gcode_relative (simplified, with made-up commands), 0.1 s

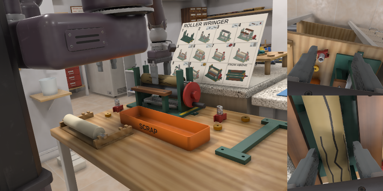R 519 61 123, 0 1 -100, -98 17 1, 62. L 450 308 181, -1 0 -100, 99 -17 0, 62. Base. Camera -281 -523 324, 73 63 -26, 63 -77 -10

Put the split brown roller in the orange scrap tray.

T1 G91 G1 X0.0 Y0.0 Z0.0 A0.0 B0.0 C0.0 S21.7
